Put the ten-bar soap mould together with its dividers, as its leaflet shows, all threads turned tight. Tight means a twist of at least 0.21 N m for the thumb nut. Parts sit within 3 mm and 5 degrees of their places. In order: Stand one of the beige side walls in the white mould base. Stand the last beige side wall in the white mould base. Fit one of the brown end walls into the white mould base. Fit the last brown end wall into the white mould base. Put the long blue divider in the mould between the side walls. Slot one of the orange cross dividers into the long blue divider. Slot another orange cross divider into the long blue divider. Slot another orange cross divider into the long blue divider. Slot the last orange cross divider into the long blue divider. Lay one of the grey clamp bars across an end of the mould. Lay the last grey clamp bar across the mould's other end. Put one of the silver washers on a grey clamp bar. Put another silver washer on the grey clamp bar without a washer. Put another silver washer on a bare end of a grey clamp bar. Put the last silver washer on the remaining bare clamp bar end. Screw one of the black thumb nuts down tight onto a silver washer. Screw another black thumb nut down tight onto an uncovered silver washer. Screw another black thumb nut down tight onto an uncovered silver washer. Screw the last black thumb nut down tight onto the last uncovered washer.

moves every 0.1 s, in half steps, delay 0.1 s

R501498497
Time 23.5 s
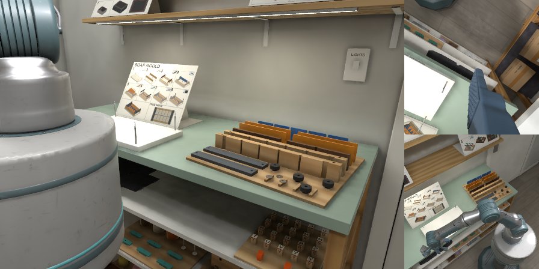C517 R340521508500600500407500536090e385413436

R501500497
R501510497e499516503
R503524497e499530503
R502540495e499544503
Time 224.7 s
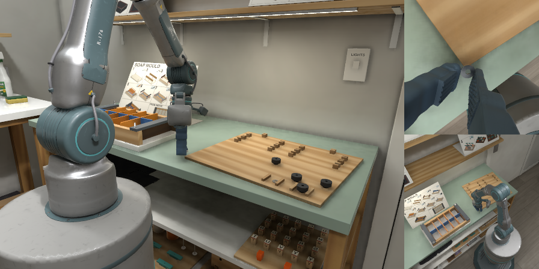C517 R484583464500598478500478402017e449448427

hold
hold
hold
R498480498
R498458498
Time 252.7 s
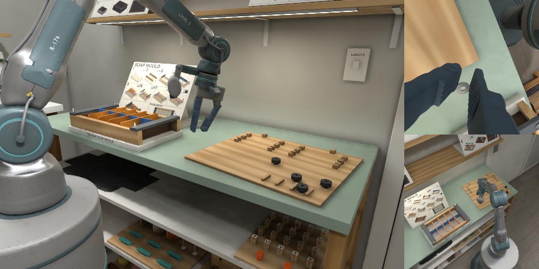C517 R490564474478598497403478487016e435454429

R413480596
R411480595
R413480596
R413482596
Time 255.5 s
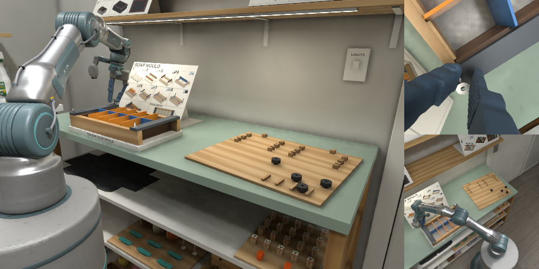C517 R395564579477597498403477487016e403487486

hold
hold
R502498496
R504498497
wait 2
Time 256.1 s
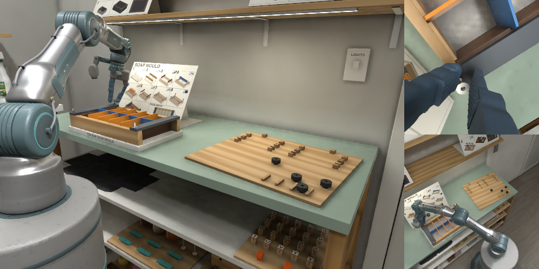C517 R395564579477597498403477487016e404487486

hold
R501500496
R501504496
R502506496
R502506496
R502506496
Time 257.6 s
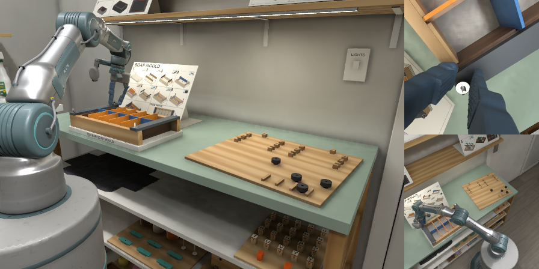C517 R395567579477597498403477487021e404488486

R499476496
R501456494
R521450478500502500500
R547460460500506498500
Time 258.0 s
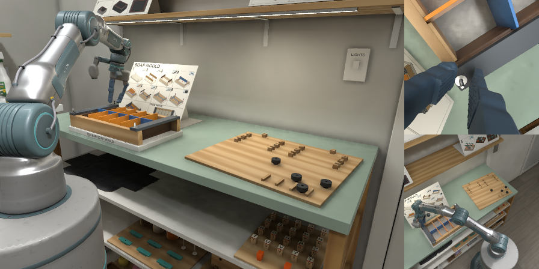C517 R395561578478597498403477487021e404485484

R576476439500510498500
R591490425500512496503
R600498419498512496500
R600498418498512496500
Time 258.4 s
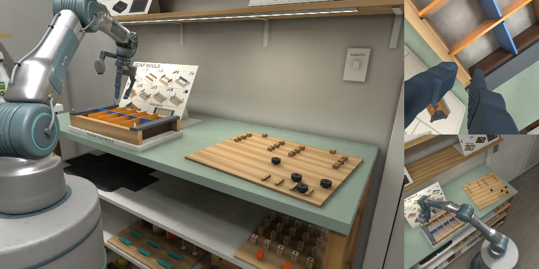C517 R411558566479598500402479494024e411473473

R602498419498514494500
R602498418500514494500
R602498418500512494500
R600498417500512496500
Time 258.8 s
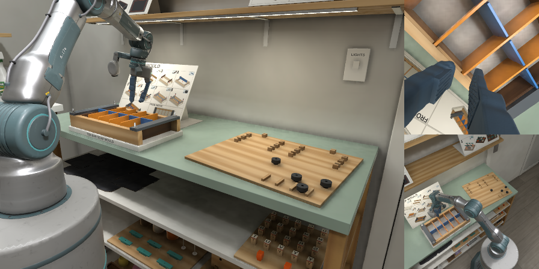C517 R431558550482598502402482503024e417464461

R600498419498512496503
R601498419498512494500
R601500418497512494500
R599498418499514494500
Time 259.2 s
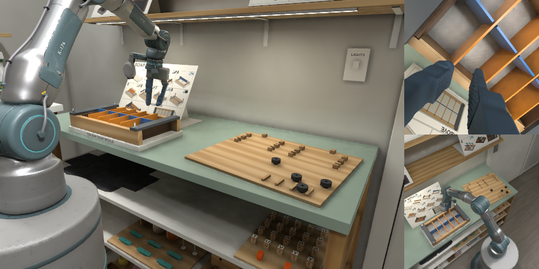C517 R452558534485599503402485512027e424459451

R600500420499514494500
R598498419497512494500
R599500418497512494500
R600498420497514495503
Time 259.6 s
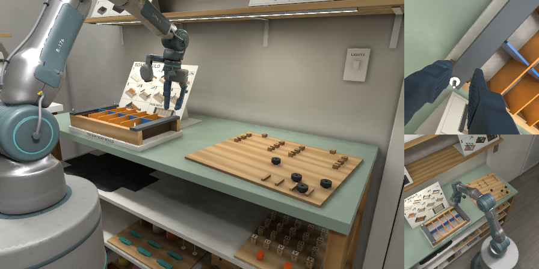C517 R470559520488599504403487520027e428458445

R598498420499514494500
R599498420498512494504
R600498419498512494500
R599500419496512495500
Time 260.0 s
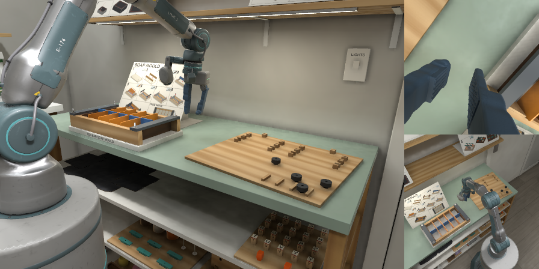C517 R493559501491600504405490530031e437458437

R598500419496514495500
R599500420497514492500
R599498419497512493500
R599498420498512494503
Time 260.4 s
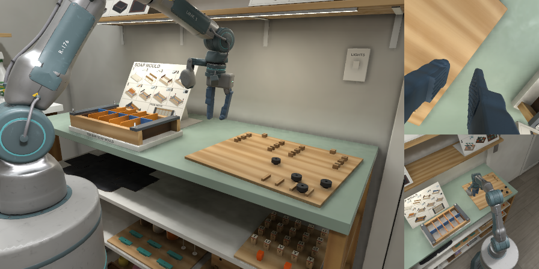C517 R511559487494600504408493538031e443459434

R598498420496514495500
R598498422497514495500
R599498420497512495500
R598502419497512495500
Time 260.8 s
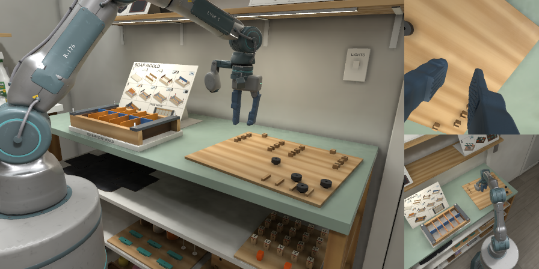C517 R535559469497600503412496547034e456466428

R593516424497512495500
R581536432497512495500
R553564456
R523582480
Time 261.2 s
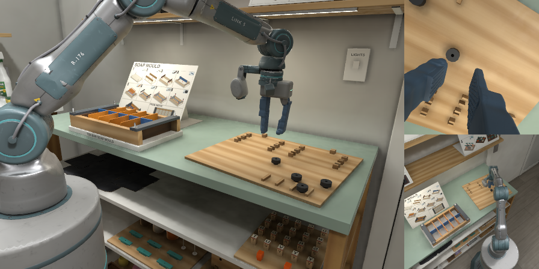C517 R553565454499600501416499554034e468474425

R501570497
R496544501
R496518501
R497506499
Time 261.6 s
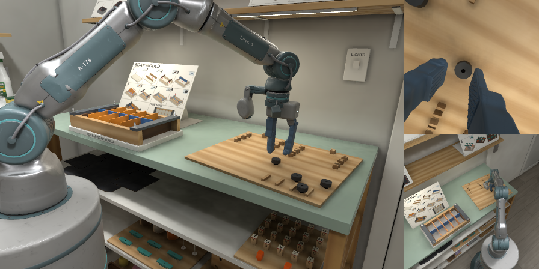C517 R554577453500600501416500554034e470477425

hold
hold
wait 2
R494496502
hold
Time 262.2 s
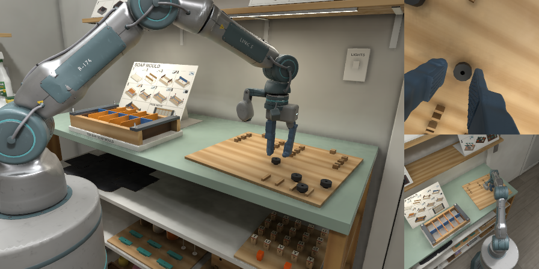C517 R554578453500600501416500554034e470477425

hold
hold
R499514498
R500528500
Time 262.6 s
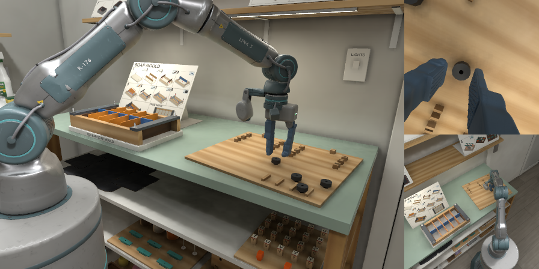C517 R554579453500600501416500554034e470477426

R498532501
R497524499500502500466
R496512498
hold
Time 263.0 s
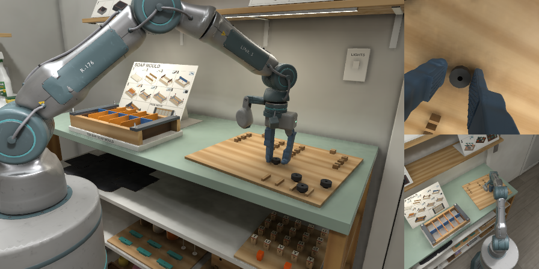C517 R554585454500600500417500555034e472480426

hold
R497496499
hold
R497494499
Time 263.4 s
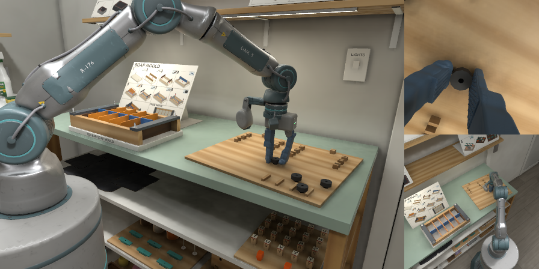C517 R554585454500600500417500555026e472480426

R497474499
R494452502500496500500
R468444514500482500500
R436452527500464500500
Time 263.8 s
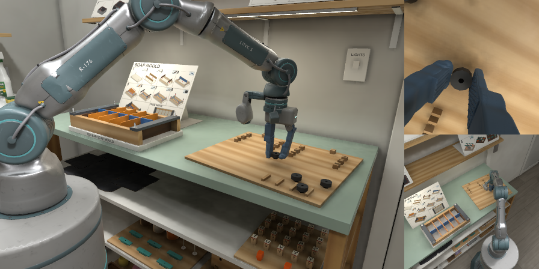C517 R554579454500600501415500553026e471478426

R406462542499448498500
R390470548500440500500
R383476553501434502500
R381476553500434502500
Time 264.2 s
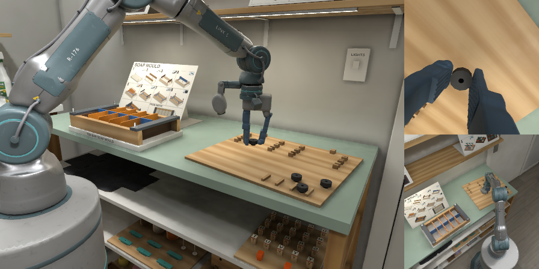C517 R532572464501600500401501513026e454464428

R382476554500434502500
R381476553500434502500
R382476554500432502500
R383476554500432502500
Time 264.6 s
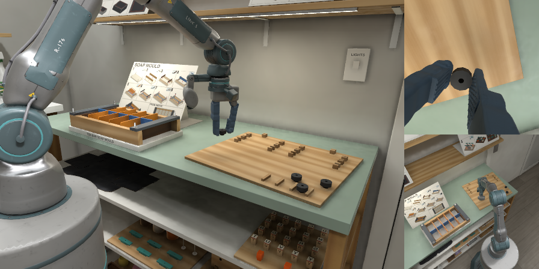C517 R511568474501600500404501472026e442457429

R383476554501434503500
R382476553501434503500
R381476554501434503500
R381476554500432503500
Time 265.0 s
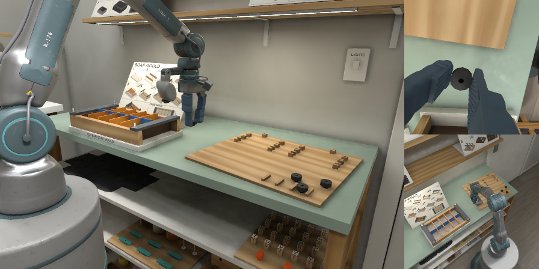C517 R485563486501600500432501427026e425451429

R382478556500432503500
R383480554501434502500
R382484555501434502500
R382488556501432502500
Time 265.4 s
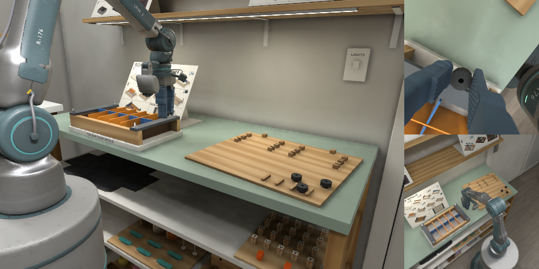C517 R461559497501600500473500404026e415448428

R381494557501432502500
R381498555500432502500
R382498554500432502500
R381498556500432502500
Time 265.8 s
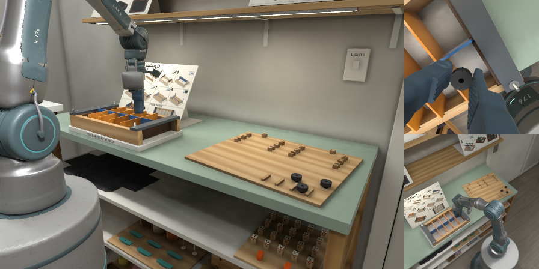C517 R437559508501600500521499402026e408448431

R382498557502432502500
R381498557501432503500
R382496556501432503500
R382498555501434503500
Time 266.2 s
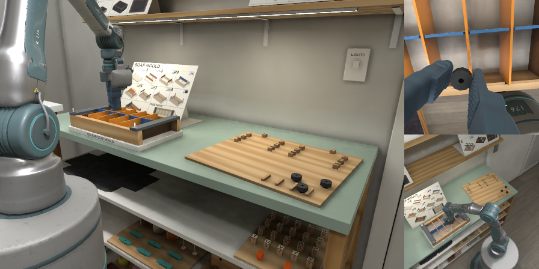C517 R413559519501600500564499423026e402449437

R382498555500434503500
R383498557500432503500
R382498556501432502500
R384498555501434502500
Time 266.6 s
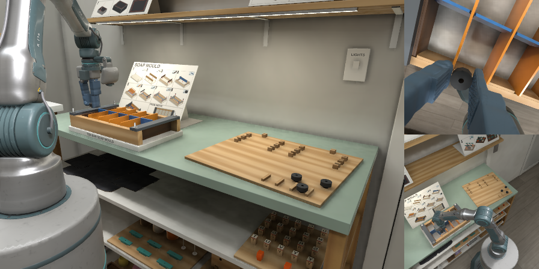C517 R392559529501600499590499456026e397452443

R397498548501440502500
R414498542501450504500
R446502526501468504500
R473506513502484502500
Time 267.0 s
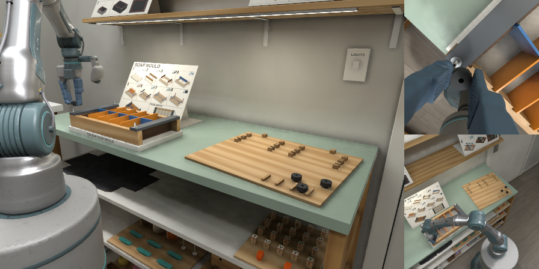C517 R371559539501600499600499495026e388457453

R492506504
hold
R500498498500500500500
hold
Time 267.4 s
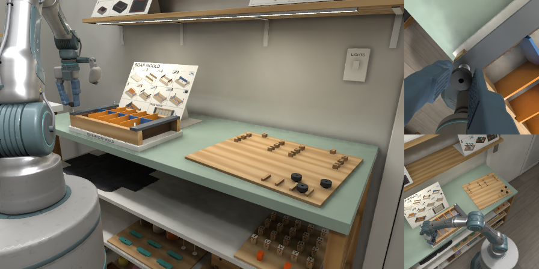C517 R370560540500600500600500498026e387458454

hold
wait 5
R504498496
R506498496
hold
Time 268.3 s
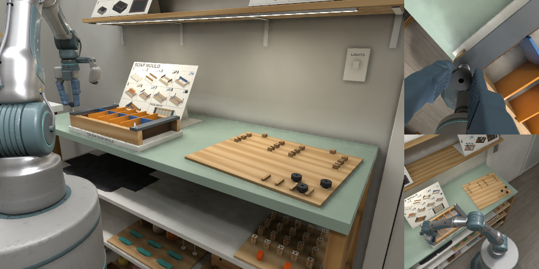C517 R370560540500600500600500498026e388458454

hold
hold
R500502498
R500508498
R500514498
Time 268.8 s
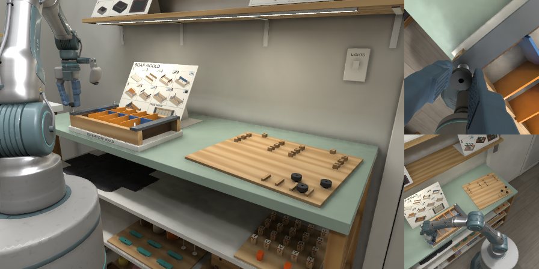C517 R370561540500600500600500498026e387458454

R500514498
R500516498
R500514498500504500500
R500508494500526500500
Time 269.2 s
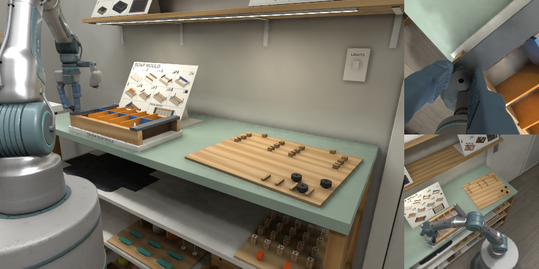C517 R370565540501600500600499497026e387459456

R500500492500552500500
R499500488500582502500
R497500486500604502500
R493500486500616500500
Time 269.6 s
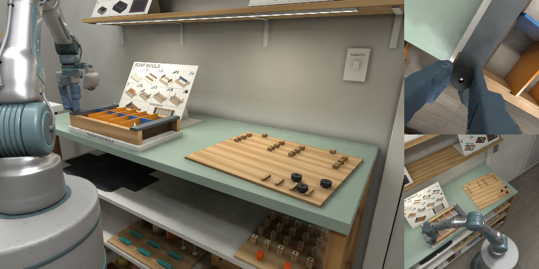C517 R370565538500600500585500447026e387458455

R492500486500616500500
R490500490500616500500
R488500492499616502500
R489500495499618502500
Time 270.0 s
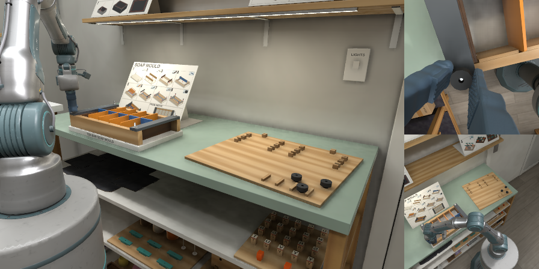C517 R368565537501600500530500404026e387458454

R488500498500618502500
R488500500500616502500
R490500502500616502500
R491500504501616502500
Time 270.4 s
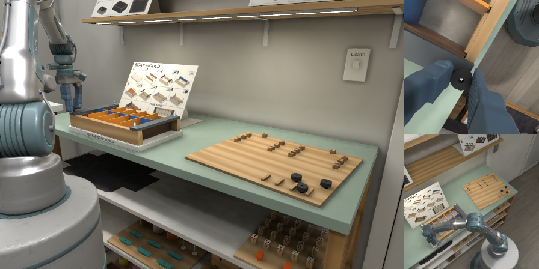C517 R365565537500600500442500419026e385458454

R492500506501618502500
R495500509501618501500
R497500510502616501500
R501500511502616501500
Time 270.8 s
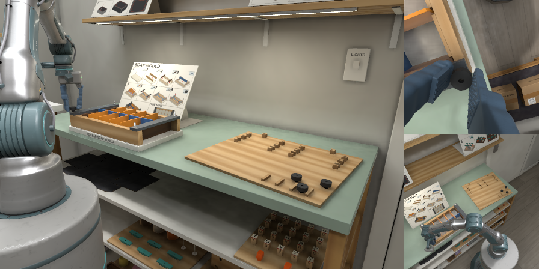C517 R364565539500600500401500488026e385459456

R503500510502618500500
R505500510502618500500
R509500508502616499500
R510500506500616500500
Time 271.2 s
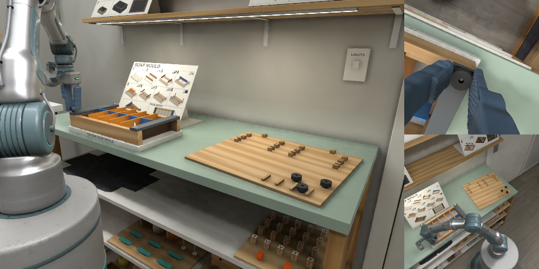C517 R364565542500600501417499556026e385460457

R512500505500618500500
R513500503500618500500
R513500500501616498500
R515500498501616498500
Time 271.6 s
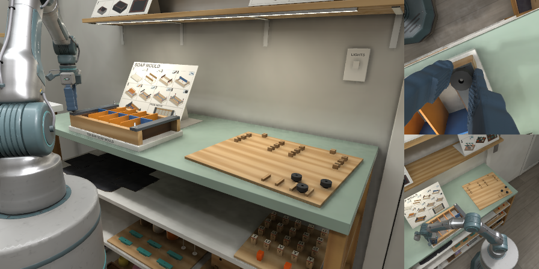C517 R366565543500600500495500600026e385461458

R514500495500618500500
R515500492500618500500
R514498491500614500500
R511498488500596500500
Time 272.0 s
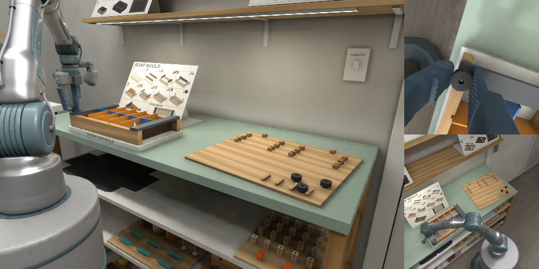C517 R369565542500600501570499572025e387460458

R509498489500572500500
R506498492498540499500
hold
R503498495500502500500
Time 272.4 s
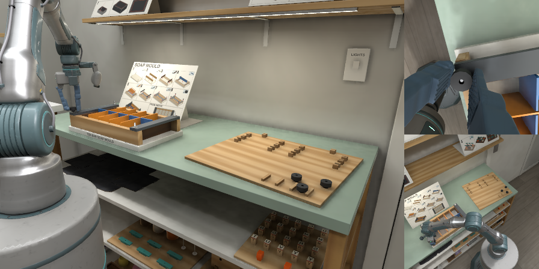C517 R370565542500600501590499544025e387460457

hold
hold
R503498495500498500513
hold
hold
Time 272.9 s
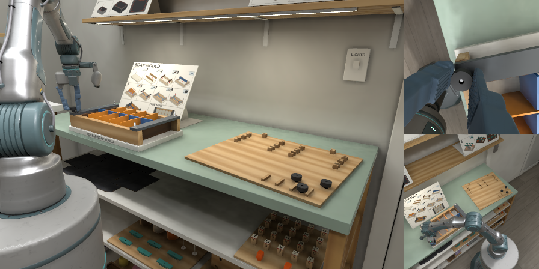C517 R370565542500600501590499544025e387460457

R502498496
R500496500500494500500
R500496504500472500500
R501494507500444500500
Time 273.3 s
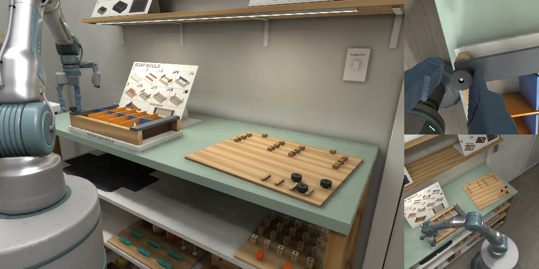C517 R370565542500600500586500550038e387460457

R498496508500414500500
R491496508500396500500
R486498505500386500500
R485496502500384500500
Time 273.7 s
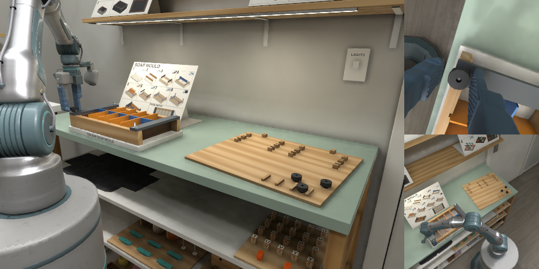C517 R368565544500600500535499594038e386461459

R486496497500384500500
R487496494500384500500
R486498491500384500500
R486498490499386502500
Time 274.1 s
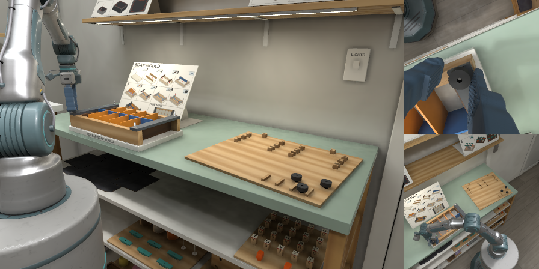C517 R365565543501600501455500589038e385461458

R488496487499386502500
R492496484500384500500
R496496483500384500500
R499498480500384500500
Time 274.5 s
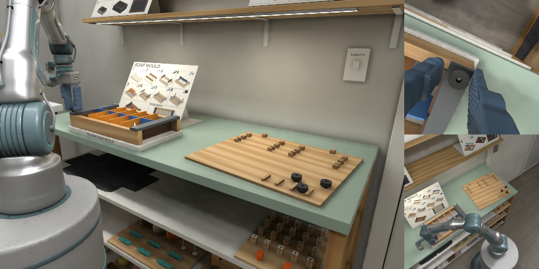C517 R363565541500600501404500528038e384460457

R501498483500386500500
R504498482500386500500
R508496483500384500500
R511496485498384499500
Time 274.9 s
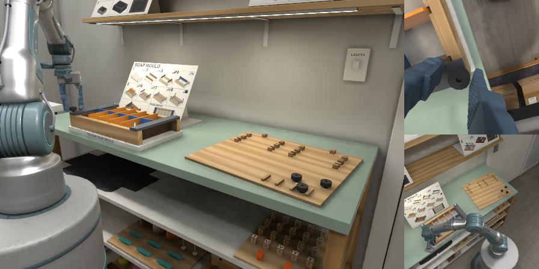C517 R363565538500600501414500449038e385458454

R513498486498384499500
R515498489500384500500
R516496491500384500500
R517496494500386500500
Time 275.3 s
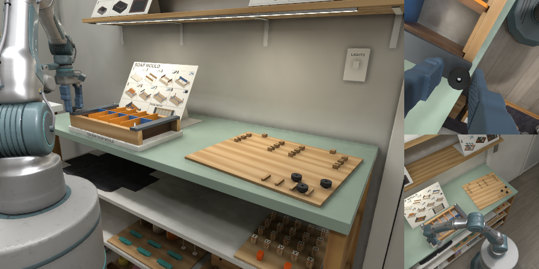C517 R366565536499600501478501402038e386457453

R516498498500386500500
R516498502500384500500
R515496505500384498500
R514496508501388498500
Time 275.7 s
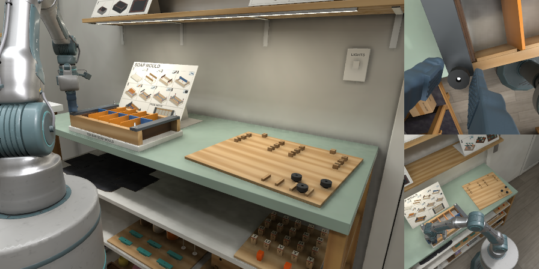C517 R369565536499600500556500417038e387458453

R509498508500406500500
R504498507500428500462
R501498504500460500500
R500496500502484499500
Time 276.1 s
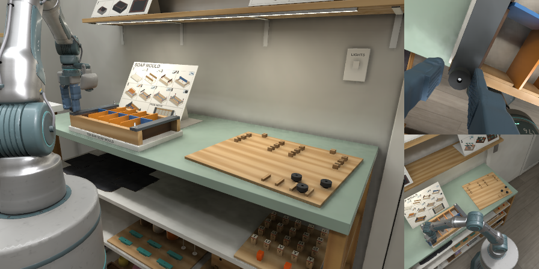C517 R370565539499600500590500457026e387458455

hold
R502496495500506500500
R501496493500526500500
R498496490500552500500
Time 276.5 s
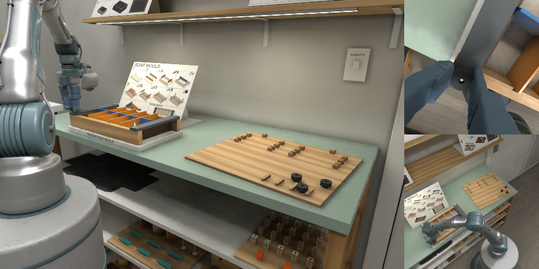C517 R370565539500600500588500453025e387458455

R496496488500584500500
R494496487500606500500
R492496488501616501500
R490496490502618501500
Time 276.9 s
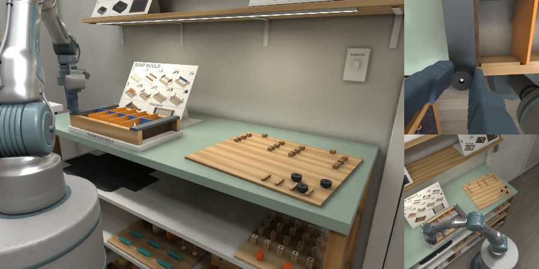C517 R368565537500600500540500408025e387458454

R488496493499618502500
R487496495500618502500
R488496498500618502500
R488496503500616502500
